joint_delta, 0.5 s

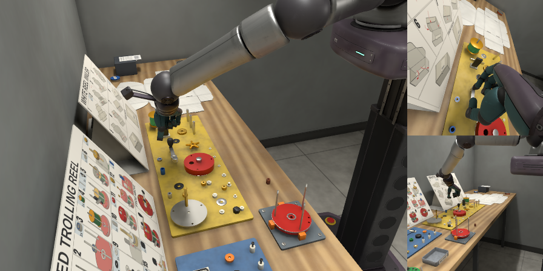R joints -31 94 -55 63 31 46 101, 650 -73 101, 15 0 -99, -14 -99 -2, 13, tips 17 27 107, 18 66 107, 6 43 74, -10 40 66, -21 39 60. Torso joints 882. Base. Camera 629 773 614, -11 -84 -53, -99 15 -3

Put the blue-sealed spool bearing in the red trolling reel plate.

R551583487361501564605501t500501500i500499500m500501500r500500500l501500500 B500500500
